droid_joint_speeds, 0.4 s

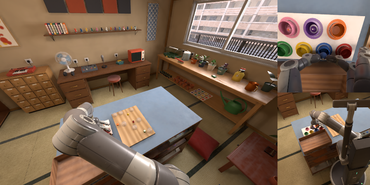R joints -61 55 -39 85 22 64 74, 566 373 70, 0 0 -100, 18 -98 0, 16, tips 0 -22 158, 30 114 166, 0 17 160, -30 106 171. Torso joints 792. Base. Camera 24 135 854, 77 -20 -61, -25 -97 0

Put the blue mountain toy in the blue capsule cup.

[0.00, 0.00, 0.00, 0.01, 0.01, -0.01, 0.00, 1.00, 0.000, 0.000, 0.000, 0.000, 0.000, 0.000, 0.000, 0.000, 0.000, 0.000, 0.000, 0.000, 0.000, 0.000, 0.000, 0.000]
